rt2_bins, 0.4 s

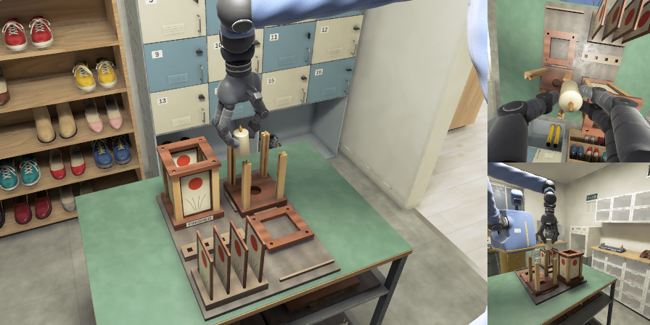R 799 -138 290, -1 -6 -100, 10 99 -6, 30, tips 0 -26 176, 15 27 178, -15 26 178. Base. Camera 67 369 880, 65 -46 -61, -56 -83 2

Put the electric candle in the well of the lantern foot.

0 150 85 102 123 128 120 229 128 128 128 128 128 128 128 128 128 128 128 128
